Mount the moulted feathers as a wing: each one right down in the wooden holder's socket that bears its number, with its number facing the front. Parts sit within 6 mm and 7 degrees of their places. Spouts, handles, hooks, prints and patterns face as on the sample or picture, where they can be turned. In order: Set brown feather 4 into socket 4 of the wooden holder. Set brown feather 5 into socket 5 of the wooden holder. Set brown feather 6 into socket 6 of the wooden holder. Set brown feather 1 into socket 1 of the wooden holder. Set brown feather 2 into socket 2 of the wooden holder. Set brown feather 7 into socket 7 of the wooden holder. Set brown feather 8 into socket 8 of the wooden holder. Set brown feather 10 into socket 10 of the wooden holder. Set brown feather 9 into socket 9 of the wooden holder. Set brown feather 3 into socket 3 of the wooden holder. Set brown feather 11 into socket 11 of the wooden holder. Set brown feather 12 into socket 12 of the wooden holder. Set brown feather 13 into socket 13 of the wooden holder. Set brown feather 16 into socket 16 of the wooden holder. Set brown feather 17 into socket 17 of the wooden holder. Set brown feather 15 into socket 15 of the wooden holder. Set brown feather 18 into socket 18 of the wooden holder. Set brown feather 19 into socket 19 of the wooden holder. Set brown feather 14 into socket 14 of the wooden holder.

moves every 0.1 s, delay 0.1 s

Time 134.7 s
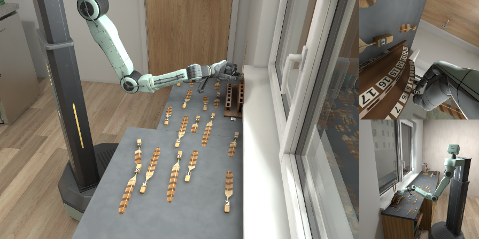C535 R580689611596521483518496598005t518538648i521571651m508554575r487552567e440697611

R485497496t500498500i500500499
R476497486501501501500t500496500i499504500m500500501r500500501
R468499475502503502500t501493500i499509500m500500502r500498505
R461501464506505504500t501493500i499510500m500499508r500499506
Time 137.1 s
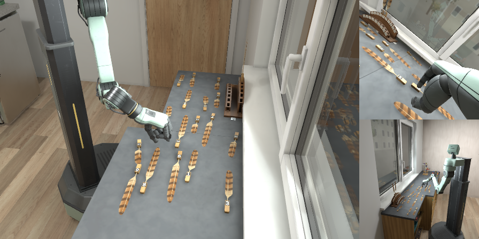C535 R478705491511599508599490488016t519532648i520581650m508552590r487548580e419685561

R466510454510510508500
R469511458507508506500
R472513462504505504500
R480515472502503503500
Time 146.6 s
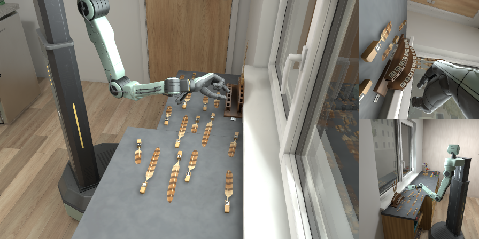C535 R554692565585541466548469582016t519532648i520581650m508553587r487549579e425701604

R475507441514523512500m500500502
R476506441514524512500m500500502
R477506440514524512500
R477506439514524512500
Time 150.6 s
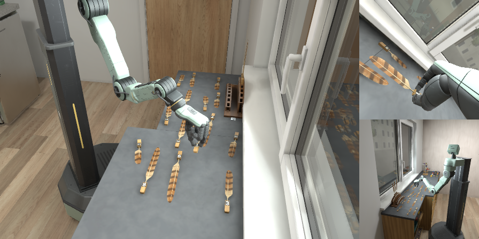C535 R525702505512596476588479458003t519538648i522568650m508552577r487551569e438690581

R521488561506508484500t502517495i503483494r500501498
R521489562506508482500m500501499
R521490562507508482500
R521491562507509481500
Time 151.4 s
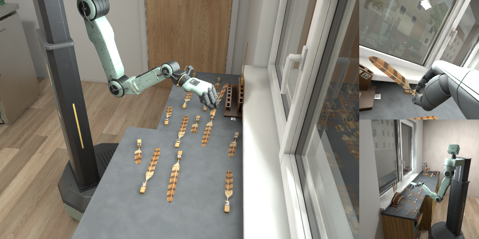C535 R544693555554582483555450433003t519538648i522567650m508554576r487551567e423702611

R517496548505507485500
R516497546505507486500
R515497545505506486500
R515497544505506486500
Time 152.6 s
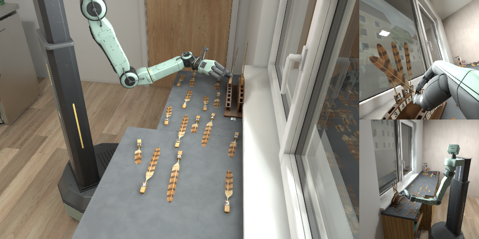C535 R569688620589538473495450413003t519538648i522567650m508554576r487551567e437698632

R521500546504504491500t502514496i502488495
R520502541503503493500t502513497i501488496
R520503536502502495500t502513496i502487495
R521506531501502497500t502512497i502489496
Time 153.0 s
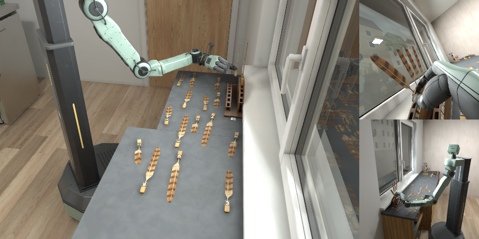C535 R578688639591527469484455412003t519538648i522568650m508554576r487551567e452689644

R521508523501501499500t502514496i502486495
R517509511t502516495i502484494
R511508500t502517495i503483494
R505505497t502516495i503484494
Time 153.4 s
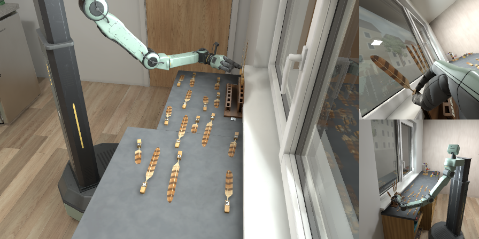C535 R586692645591526468482456412003t519539648i522568650m508554576r487551567e461681650

Rt502510497i502489496
Rt502507499i501493498
Rt502507498
R500500499500500499500t501508498
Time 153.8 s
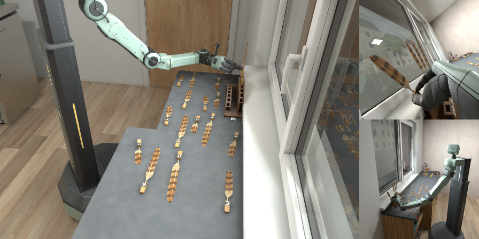C535 R586692644591527469483456412004t520538649i522568650m508554576r487551567e461681650

R500502498499499499500
R499504497498499500500
R499506496
R499506496
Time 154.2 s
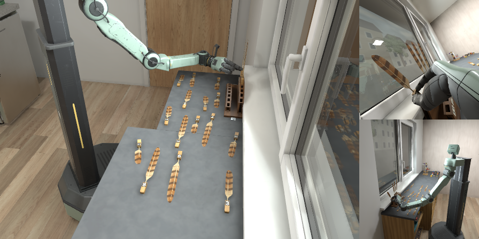C535 R586694643592526469483455412004t520538648i522568650m508554576r487551567e461681649

R500504497
R500502499
R500502499500500500500t501509498i502490497
Rt501511497i502488496
Rt501514496i502486495
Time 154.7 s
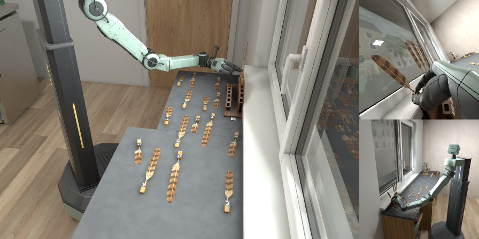C535 R586694643592525469483455412004t520538649i522568650m508554576r487551567e461682649

R500502499
R500504497t501516495i502484494
R500507496
R500509495t500515496i502485495
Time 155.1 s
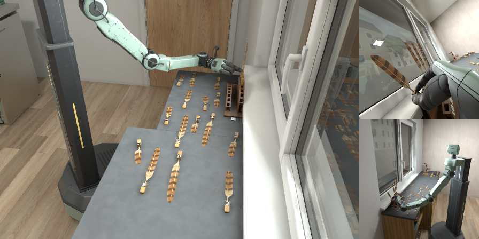C535 R585695642592525469483455412003t520538648i522568650m508554576r487551567e461682648

R500511495
R500511495
R500508496
hold
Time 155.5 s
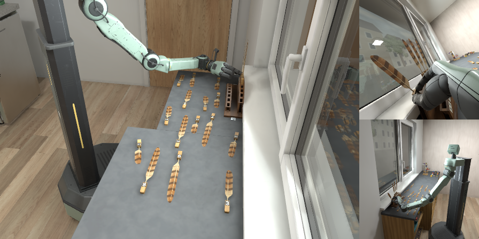C535 R585698640592525469483455412003t520539648i522568650m508554576r487551567e461682648

hold
R500504499t501509498i502490497
R499504499t500502499i500498499
R497504499t500499500i500501500
R495502500
R492498502t500499500
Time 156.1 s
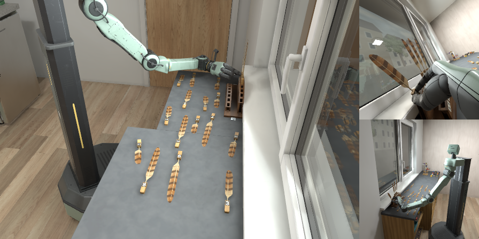C535 R584699640592525469483455412005t520538648i522570651m508554576r487551567e459683647

R487497503t500498500i500501500
R479498499499499502500t499496500i499506500m500500502r500499504
R473498494498498504500t499493500i498510499m500499509r500499506
R471499490497497507500t500494500i499509499m500500507r500499506
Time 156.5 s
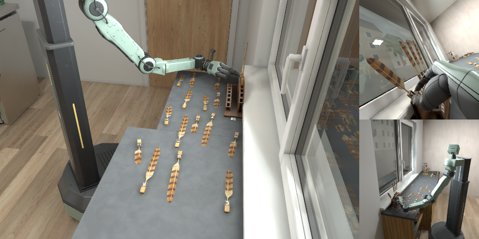C535 R575698640591528470486453413011t520533649i521575650m508553579r487550571e449691644

R473500488496496511500i499506500m500500503r500499506
R475500486494495513500t500499500m500499505r500499506
R476500485494494514500t500502500r500499505
R474501483493492517500t500502500
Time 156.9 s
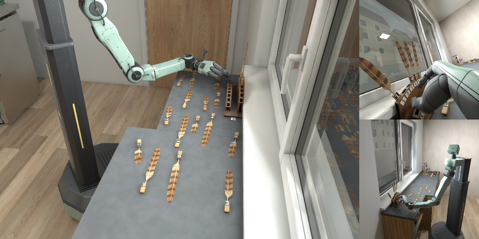C535 R565699635587541474500446416017t520530649i520581650m508552586r487549578e434699635

R473501482492491520500m500501503
R473501481491492521500
R475501482491492521500
R476501483492491521500
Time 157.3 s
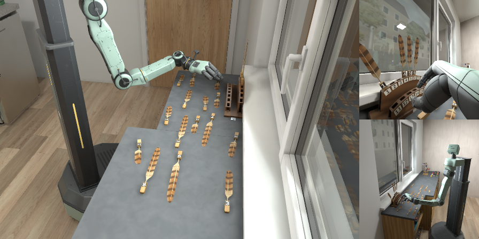C535 R551700626572566479532441426016t520532649i520581650m508553589r487549580e420703627

R477501483492491521500
R478502483491491521500
R477503483491491521500
R476503483491491522500
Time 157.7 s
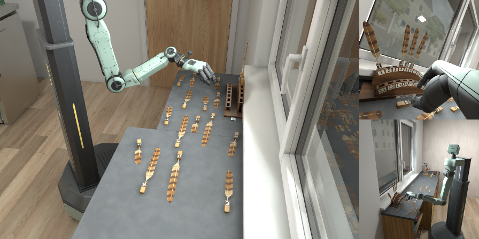C535 R540702618551583478560447439016t520532649i520581650m508553590r487549580e414704624

R475504482491491524500
R474504480490490525500
R472505478489489527500
R469508476490489527500
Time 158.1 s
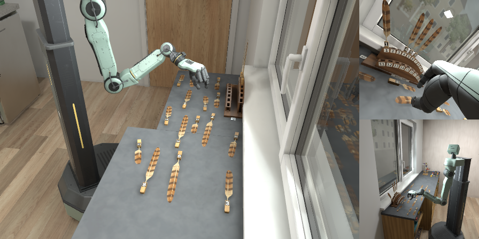C535 R529704611526592472581463454016t520532649i520581650m508553590r487549580e414704622

R466510475490489526500
R468513478491491523500
R473516481493494517500
R482517487496497510500
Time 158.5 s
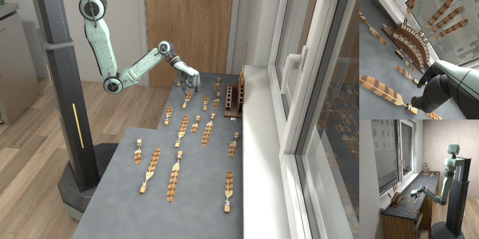C535 R514709600498592461595490471016t520532649i520581650m508553590r487549580e412704621

R491515494498499504500
R497510498
R499504499500500500500
hold
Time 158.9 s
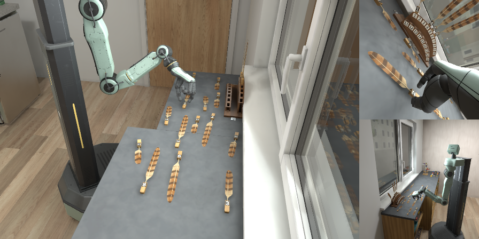C535 R510714597493591458596495474016t520532649i520581650m508553590r487549580e409705621

R500500500
Ri500499500
R501504501t500503500i501495500
R501510501500501500500t500504500i501494500
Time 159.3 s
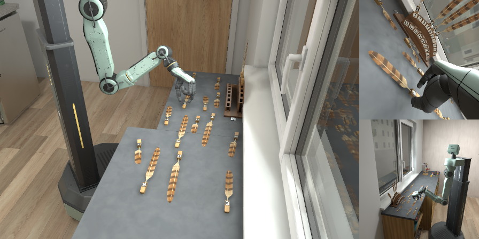C535 R510715598493591458596495474014t520533649i520579650m508553590r487549580e409705621

R500511501t500504500i501494500
R500508501t499504500i500494500
Rt499503500i500494500
R500502499t500504500i500494500
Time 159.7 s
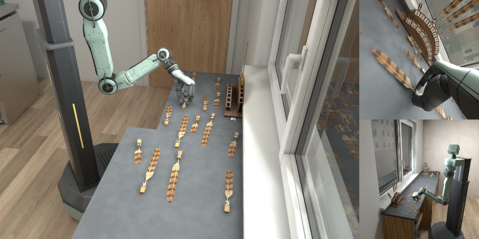C535 R510718598492591458596495473006t519537649i521571651m508553590r487549580e408705621

R501502499t501504500i501494500
Rt501502500i500497499
Rt502509498i502492497m500500498r500500498
Rt503516495i503486494m500499496r500500496
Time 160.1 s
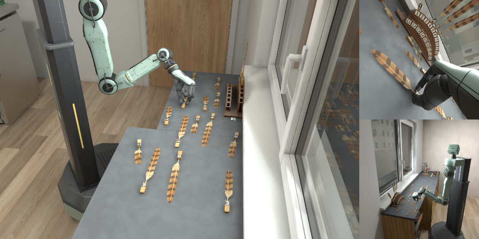C535 R510718598492591458596496473004t518537649i522568650m508553588r487549578e408705621

R500501499t503519494i503483494
R500498499i502484494m500500496r500500496
R500493500t503518495i502483494m500500496r500500497
R502487501t502515496i502485495m500500496r500500497
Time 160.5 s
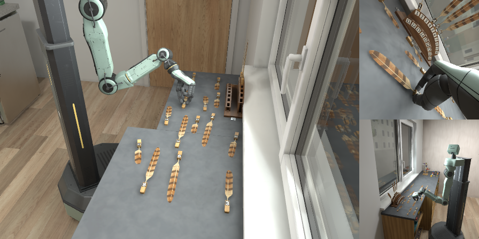C535 R510717598492591458596495473002t519539648i522568650m508552584r487549574e408705621

R508481505501501498500t502510498i502490497m500500496r500501497
R518476511503504494500t502508498i501492497m500500496r500501497
R528473518506508487500m500500496r500501497
R535474522508512480500r500501497
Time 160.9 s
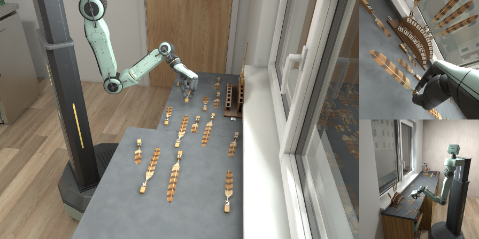C535 R520706604502594465592484464003t519538649i522568650m508552578r487550570e417704622

R537477524510514475500t502510497i502491497m500501498
R535481523511515473500t502512497i502489497m500501498r499501498
R533483522511515473500t502514496i502487496m500501498
R530486521511514474500t502515496i502485495m500501499
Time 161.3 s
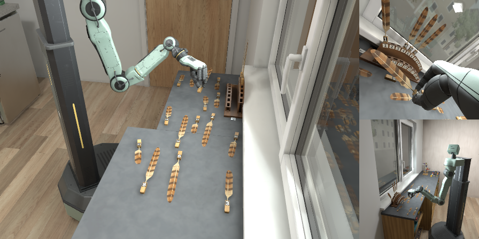C535 R535698613529592475573462443003t519539649i522568651m508553576r486551567e423703625

R529488520510514475500t502517495i502483494r500501500
R528489519510514475500t502518494i503482493
R528489519510513475500
R528490519510513476500
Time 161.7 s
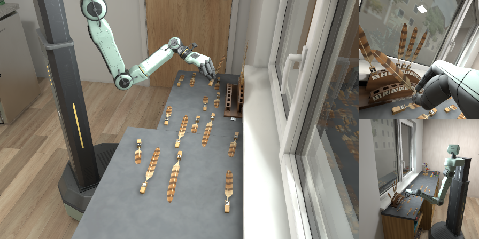C535 R549692622557579479541450424003t519539648i522568650m508554576r486552567e427701629

R528491519510513477500
R530491520510513477500
R531491520510512478500
R532493519509511479500
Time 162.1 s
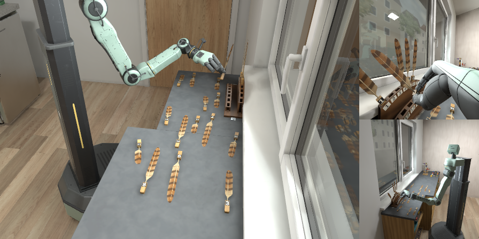C535 R563688631577559476508454411003t519539648i522568650m508554576r486552567e439697636

R532494517508511481500
R532495515507510484500t503516495i503485494
R532499511506507487500t502514496i502487495
R530504507504505491500t503512497i502489496
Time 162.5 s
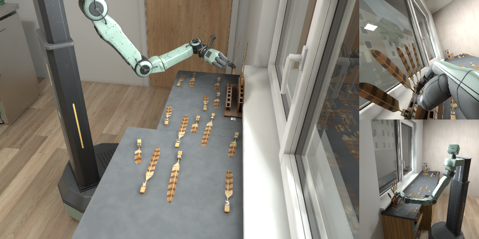C535 R579685637586540469483465408003t519539648i522568650m508554576r486552567e454687645

R523506501503502495500t502510498i501490497
R514507497t502512497i502488496
R506506496t502514496i502486495
R501502499500500501500t502512497i502488496
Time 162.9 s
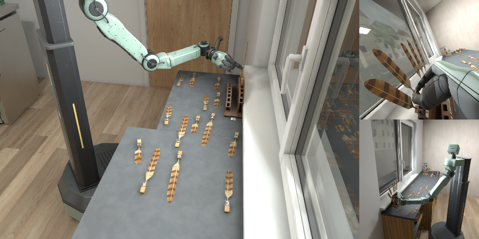C535 R585688637587538469481468407004t519539649i522568650m508554576r486552567e461682647

Rt501508498i501492498
hold
R500500499i501491497
R499501496500498499500
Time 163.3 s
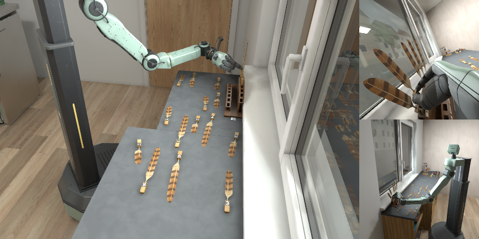C535 R585688637587539468481467407004t519539649i521569651m508554576r486552567e461682647

R498503494501497498500
R498506495
R499507496500499500500
hold
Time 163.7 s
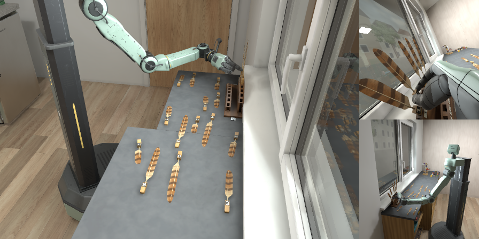C535 R584690635588538471483468407004t520538649i522568650m508554576r486552567e458685645

R500502499t501510497i502490497
Rt501512496i502488496
Rt501510497i502490497
Rt501513497i502488496
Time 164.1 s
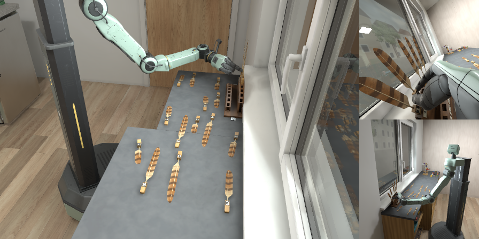C535 R584690635588538472483468407004t520538648i522568650m508554576r486552567e458685645

R500502499t501513496i502487495
R500503498t501514496i502486495
R501505497t501515496i502485495
R501507497499500501500t501516495
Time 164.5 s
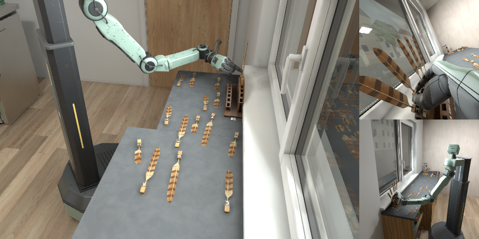C535 R584691634588538472483468407004t520539649i522568650m508554576r486552567e458685644

R500509497498500501500
R500510497497501502500t501515496
R501508498
R501505498499500501500
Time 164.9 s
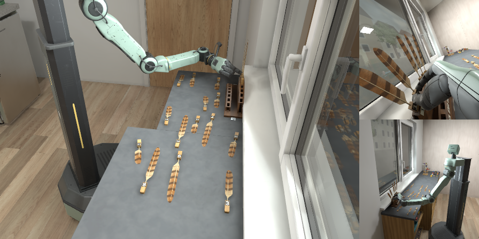C535 R584694633587538470483465408003t520539649i522568650m508554576r486552567e458685644

R501505498
hold
hold
R500505498t500507498i501493498
Rt500499500i500499500
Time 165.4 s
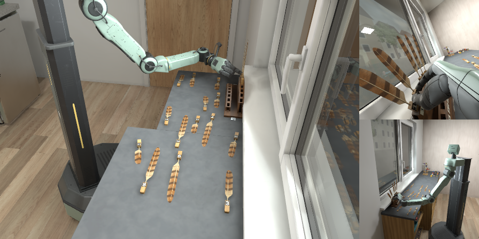C535 R584694633588538470484465408003t521539649i522568650m508554576r486552567e458685644

R498503498i500501500
R495501499t499499500
R491498500i500501500
R486495498t500499500
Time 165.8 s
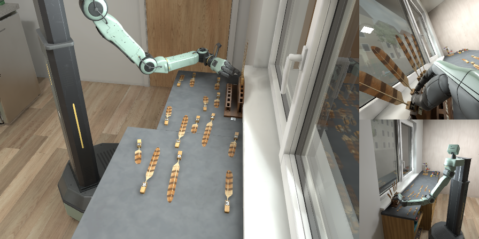C535 R582695633587539470484465408006t521537649i522569651m508554576r486552567e456687643

R480494489500498502500t499496500i499507500m500500502r500498504
R476495480499496505500t499493500i499510499m500498508r500499506
R477496473498493507500t499494500i499509499m500499506r500499506
R480498469498489510500t499497500m499499508r500499506
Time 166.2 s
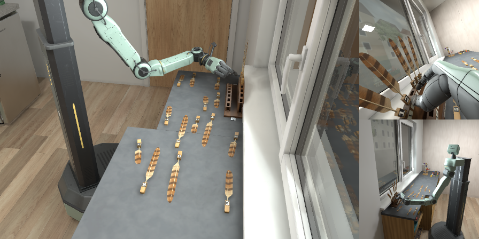C535 R572693625586544475492463408016t520531649i521578650m508553582r486551573e444695636

R481499467498487512500t499501500i499502500m499500506r501499505
R483500467498486512500m500500506r501498505
R485501468498486513500m500500503
R486502468498486513500m500500502
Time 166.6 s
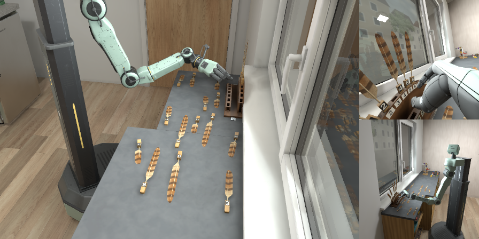C535 R565693613581558489516461409016t519531649i520581650m508552588r487549579e431701626

R488502470497485513500
R488503471497485514500
R488504471498485514500
R489505471498485514500
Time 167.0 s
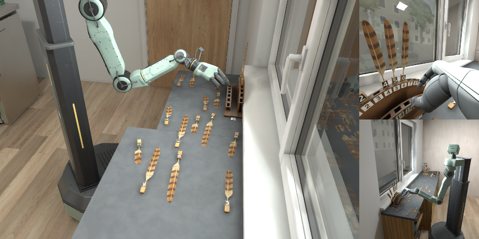C535 R559695600568574504544465417016t519532649i520581650m508552589r487548580e426702620

R490505471497485514500
R490506470497484515500
R488509467497482517500
R487510464497481518500
